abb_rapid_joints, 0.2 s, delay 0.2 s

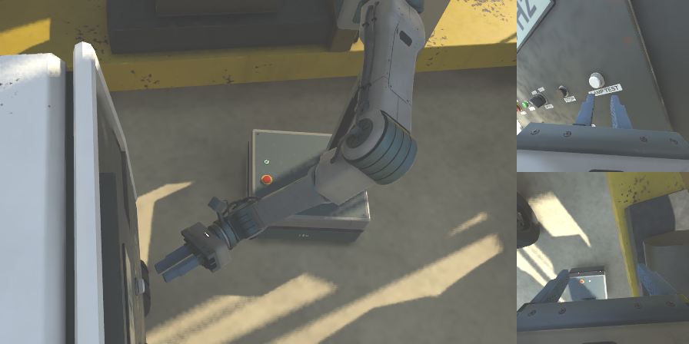R joints 48 0 68 0 -116 0, 725 -238 1084, 0 0 -100, 0 -100 0, 110. L joints -59 104 93 -35 -70 127, 522 765 1147, 80 60 4, 53 -68 -51, 25. Torso joints 917. Camera 456 1095 2127, -11 -50 -86, -99 1 12
T_ROB_R: MoveAbsJ [47.9,0.1,67.8,0.1,-115.6,0.0], vmax, fine, tool0;
T_ROB_R: g_MoveTo 110.0;
T_ROB_L: MoveAbsJ [-58.5,103.7,93.3,-35.3,-70.2,127.3], vmax, fine, tool0;
T_ROB_L: g_MoveTo 25.0;
Set_torso [917.0];

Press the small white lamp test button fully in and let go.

T_ROB_R: MoveAbsJ [47.9,0.1,67.7,0.0,-115.5,-0.1], vmax, fine, tool0;
T_ROB_L: MoveAbsJ [-65.1,105.8,101.5,-33.9,-82.1,127.2], vmax, fine, tool0;
T_ROB_L: g_MoveTo 94.0;
